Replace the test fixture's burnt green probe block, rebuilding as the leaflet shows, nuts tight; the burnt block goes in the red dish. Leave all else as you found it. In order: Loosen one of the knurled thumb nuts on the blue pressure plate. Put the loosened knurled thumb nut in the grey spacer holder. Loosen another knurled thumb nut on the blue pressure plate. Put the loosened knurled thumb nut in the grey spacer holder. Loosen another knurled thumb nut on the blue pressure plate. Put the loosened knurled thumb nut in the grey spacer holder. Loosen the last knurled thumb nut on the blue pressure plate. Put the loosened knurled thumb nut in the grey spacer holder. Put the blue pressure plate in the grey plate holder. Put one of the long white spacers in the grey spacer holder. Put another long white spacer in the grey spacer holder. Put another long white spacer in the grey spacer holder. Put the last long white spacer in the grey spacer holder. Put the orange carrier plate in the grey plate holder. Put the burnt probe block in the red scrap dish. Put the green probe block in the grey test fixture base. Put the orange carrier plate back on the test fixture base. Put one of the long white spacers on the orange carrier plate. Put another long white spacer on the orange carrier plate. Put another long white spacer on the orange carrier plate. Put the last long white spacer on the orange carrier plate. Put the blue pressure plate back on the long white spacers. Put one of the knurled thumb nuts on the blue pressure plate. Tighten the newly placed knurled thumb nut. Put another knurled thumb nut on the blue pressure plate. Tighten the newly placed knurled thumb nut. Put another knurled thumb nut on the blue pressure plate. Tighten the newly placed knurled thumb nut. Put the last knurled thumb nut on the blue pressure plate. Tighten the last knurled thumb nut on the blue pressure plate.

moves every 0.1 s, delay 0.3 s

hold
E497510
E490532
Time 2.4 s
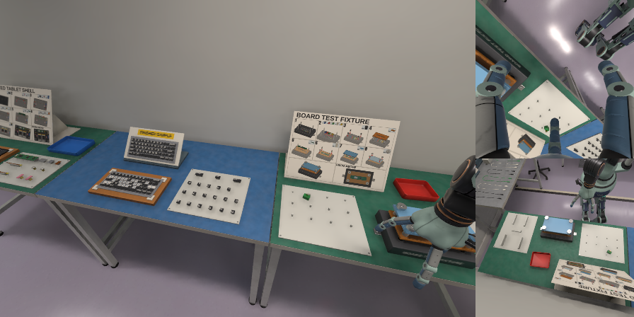C539 R610630311500600501400500493142t500418647i571541647m429541647e560519258 E495539

E483557
E480567
E484555
hold
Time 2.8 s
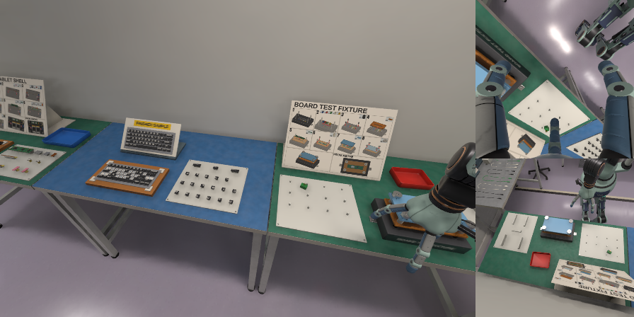C545 R607627316500600501401500490142t500418647i571541647m429541647e559516261 E493545

hold
hold
hold
hold
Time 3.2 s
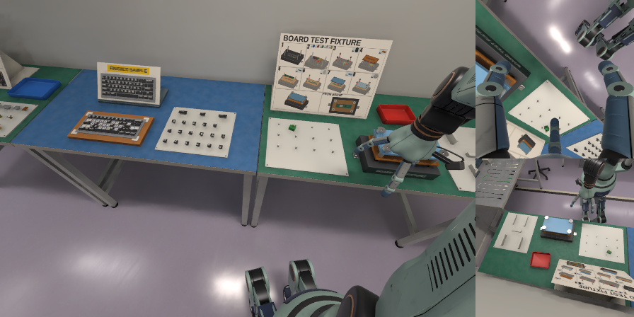C556 R601623324500600501401500484142t500418647i571541647m429541647e557512267 E490556

hold
R498498500500502500500t500501500i499500500m501500500
R491486500500512500500t500512500i490494500m510494500
R480476500499523500500
R461480500499534500500t500510499i491495499m509495499
R444489500500543500500t500507499i491495499m509495499
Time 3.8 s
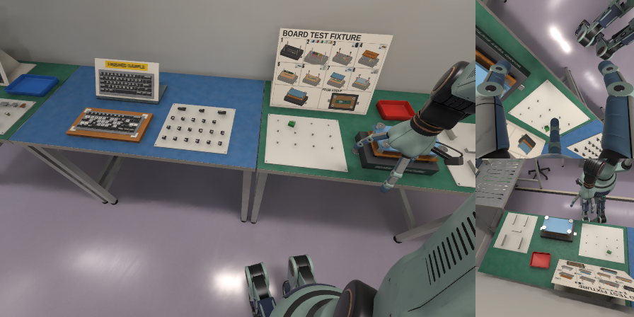C556 R600622324500600500401500487142t500419647i570540647m430540647e556511265 E490556

R437496500500546500500t500506500i490495500m510495500
R436499500500546501500t500506500i490494500m510494500
R436500500500546501500t500506500i489494500m511494500
R435500500500547501500t500507500i490494500m510494500
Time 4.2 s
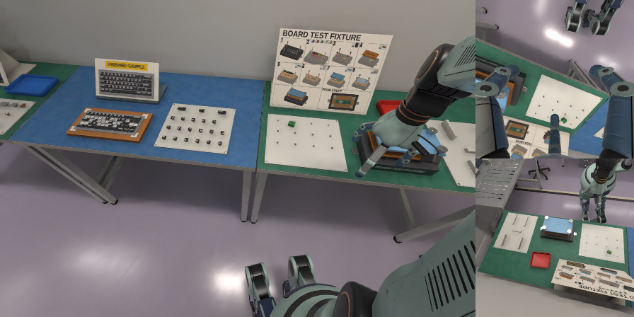C556 R582614325501600500409501541115t500433646i556533646m444533646e548508255 E490556

R436500500500546501500t500508500i490494500m510494500
R436501500500546501500t500508500i490494500m510494500
R435501500500547501500t500509500i490494500m510494500
R438501500500545501500t500509500i490494500m510494500
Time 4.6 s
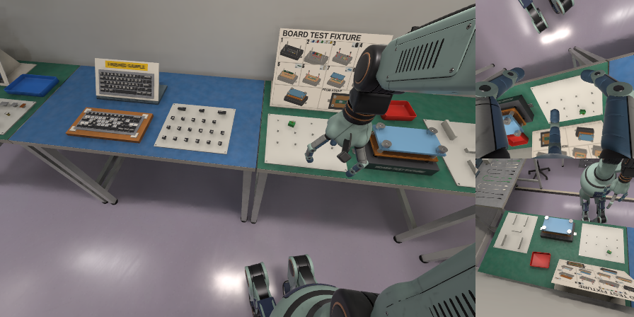C556 R557614325501600500449501586094t500440646i545526647m455526647e547507251 E490556

R446500500500539501500t500511500i490494500m510494500
R459500500500530502500t500512500i491495500m509495500
R477500500501517502500t500512500i495497500m504497500
Rt500512500i497498500m503498500
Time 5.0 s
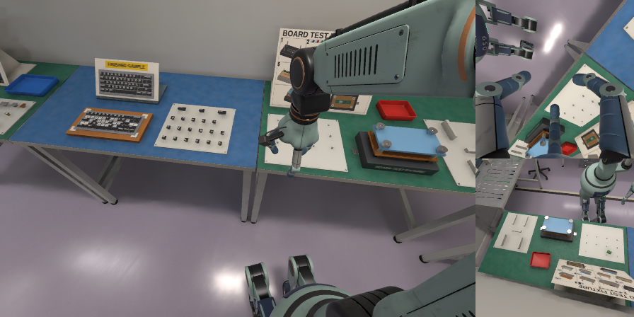C556 R529614325502600500516500599069t500451646i534520647m466520647e546508253 E490556

Rt500504499i494496498m507496498
Rt500516494i477487489m523487489
Rt500506499i493496498m507496498
Rt500517495i484491492m516491492 B500498498
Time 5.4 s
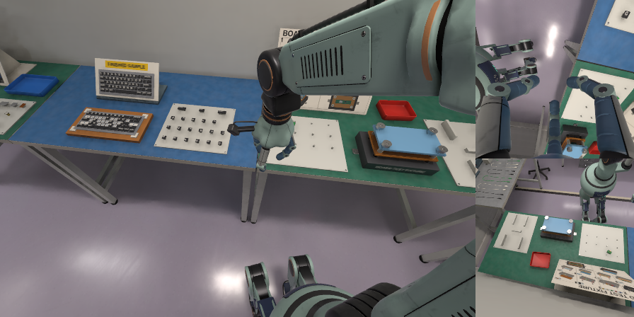C556 R518614325500600500544500590047t500466647i526515647m473515647e545508255 E490556

Rt500495504i513508506m487508506 B500493495
Rt500493503 B501488492
B501484489
B501479485
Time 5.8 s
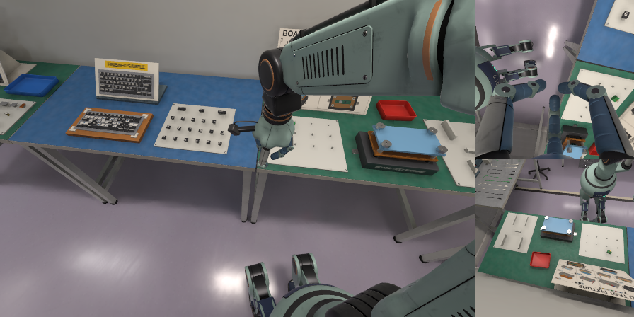C556 R518614325500600500543500590018t500478644i512507642m488507642e546508255 E490556

Rt500499500 B501475482
R501500500 B501472480
B501469478
B502467476
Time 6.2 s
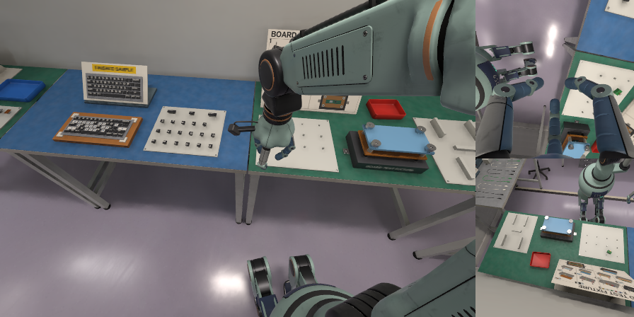C556 R518614325500600500543500590040t500471647i524514647m476514647e546508255 E490556

B502465474
B501463473
B501463474
B501463474
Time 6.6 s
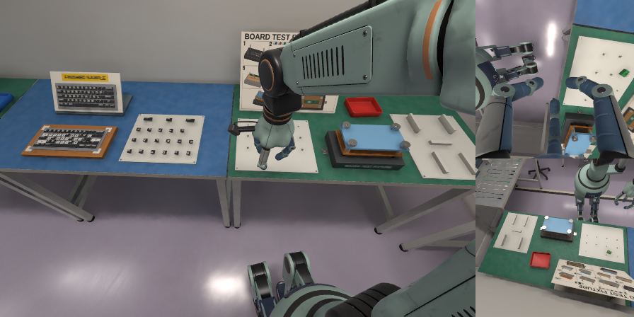C556 R518614325500600500543500590042t500471646i525515647m475514647e548508256 E490556

B501464474
B501466475
B502468477
B502470479
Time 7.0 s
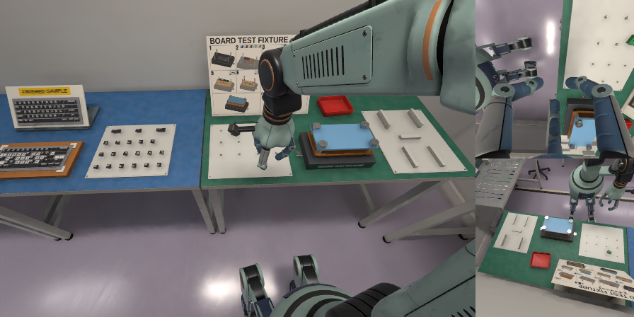C556 R518614325500600500543500590042t500471646i525515647m475514647e547508255 E490556

B501473480
B501477483
B501480486
B501485489
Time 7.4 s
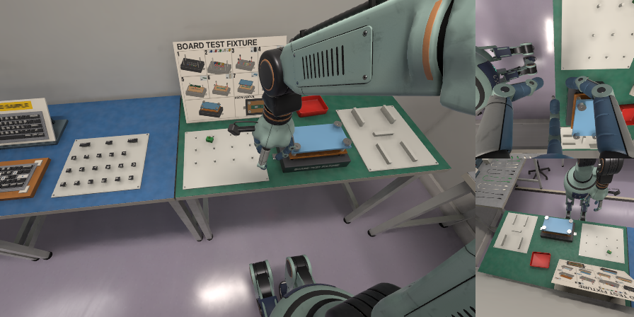C556 R518614325500600500543500590042t500471646i525515647m475514647e547508255 E490556

B500489492
B500494496
B503497499
B513496500
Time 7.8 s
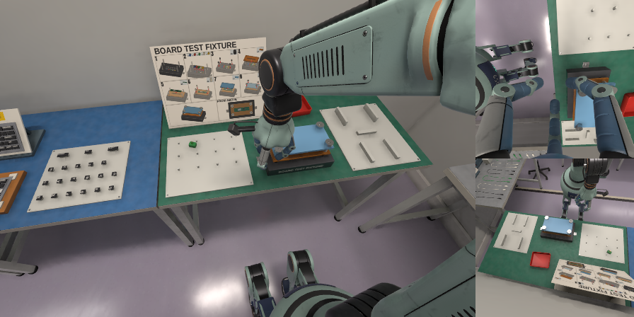C556 R518614325499600500543500590042t500471646i525515647m475514647e545508255 E490556

B527491500
B541486500
R501501504499500500500 B549482500
B552481500
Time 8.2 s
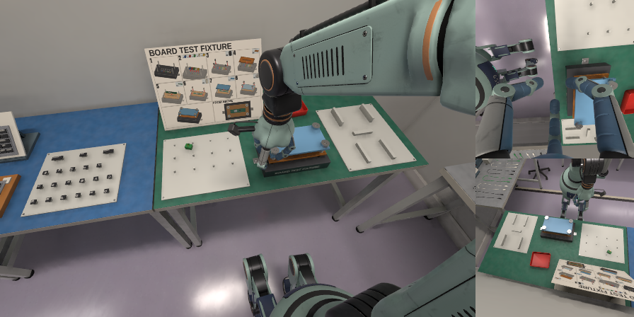C556 R518614326500600501543499590042t500471646i525515647m475514647e546508258 E490556

B549482500
B542485500
B530490500
B515495500
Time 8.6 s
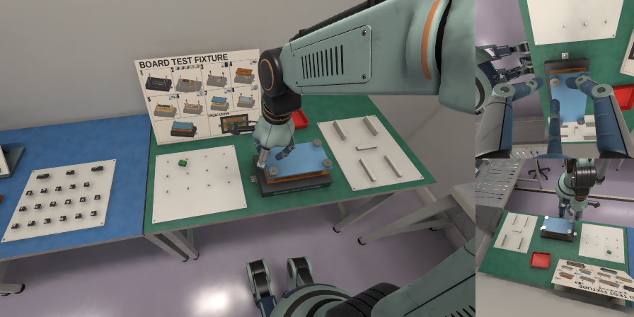C556 R518614325500600500543500590042t500471646i525515647m475514647e546508258 E490556

R499499496
hold
hold
hold
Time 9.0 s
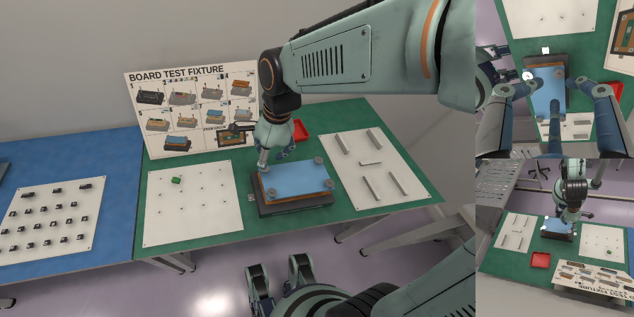C557 R518615325500600499543501590042t500471646i525515647m475514647e545508254 E490556

hold
hold
R500500500500502500500
R500502503500512500500
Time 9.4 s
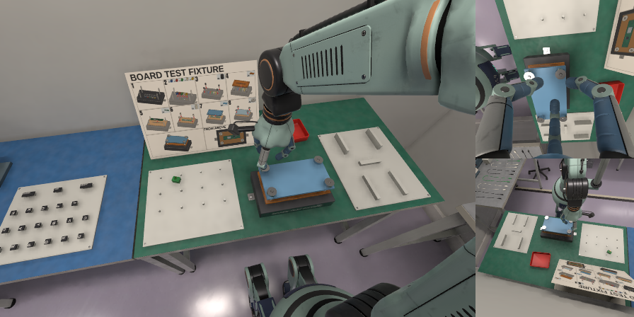C556 R518614325500600500543500590042t500471646i525515647m475514647e545508255 E490556

R501504506500525500500
R501507507500537499500
R500509505500545499500
R500511504500548500500
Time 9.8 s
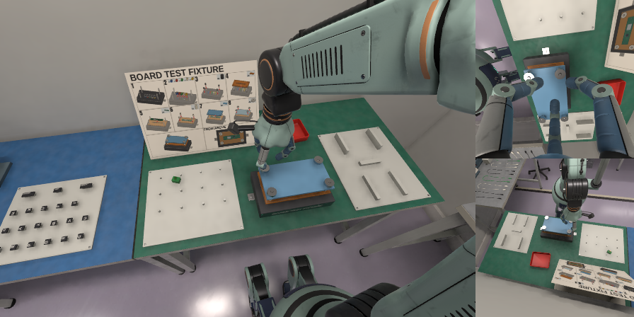C556 R518615326500600500555500584042t500471646i525515647m475514647e545509257 E490556

R501514503501548500500
R501515502501549499500
R500514501500549499500
R500512501500548500500
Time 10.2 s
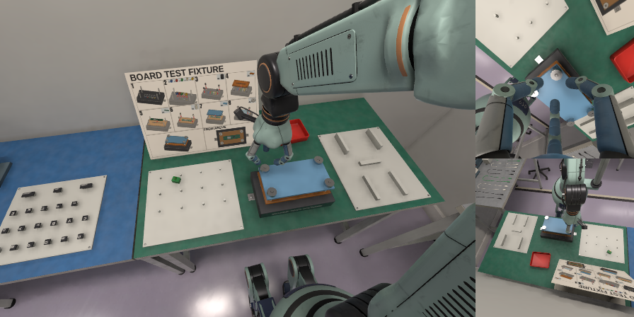C556 R518619328500600499595500532042t500471646i525515647m475514647e543510261 E490556

R500511501501547500500
R500510500501541500500
R500508500500532500500
R500504500500518500500
